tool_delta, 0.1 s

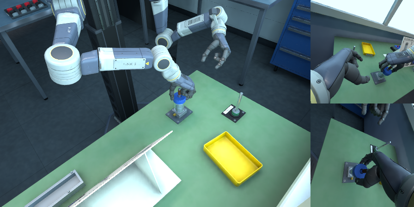R 58 640 628, -17 98 -5, 95 17 28, 47, tips 16 15 124, 24 77 125, 6 77 125, -9 40 58, -21 39 53. L 199 567 752, -61 58 -54, -66 0 75, 38, tips 15 -10 125, 15 -83 125, 6 -43 74, -10 -40 66, -21 -40 60. Base. Camera 751, -5 73 68, 100 7 0

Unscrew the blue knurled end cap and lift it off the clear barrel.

R502500500501493457485t502533491i498483497m500483496r499501499l500501499 L500500500500500500501t500500500i500500500m500500501r500500500l500500500 B500500500
